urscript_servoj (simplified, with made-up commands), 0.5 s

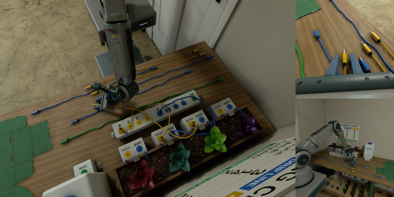R joints 11 54 -4 92 -49 59 -41, 528 -272 16, -33 -63 -71, -88 47 0, 26. Torso joints 458. Camera 891 -186 714, -37 18 -91, 43 90 0
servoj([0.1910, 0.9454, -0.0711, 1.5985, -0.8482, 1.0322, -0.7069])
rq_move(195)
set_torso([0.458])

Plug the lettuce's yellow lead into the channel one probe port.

servoj([0.1909, 0.9303, -0.0665, 1.5954, -0.8399, 1.0450, -0.7192])
rq_move(255)
